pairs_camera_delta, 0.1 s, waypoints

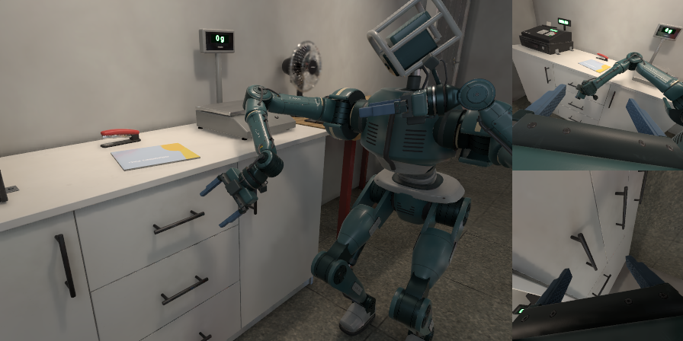R -121 108 989, -76 61 22, 55 78 -29, 98. L 265 -142 799, -87 6 49, 47 -25 85, 110. Camera 566, 0 -94 -33

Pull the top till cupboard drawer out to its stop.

R: position x=-33 y=+10 z=+14 grip=-49 | L: position x=+0 y=+0 z=+0
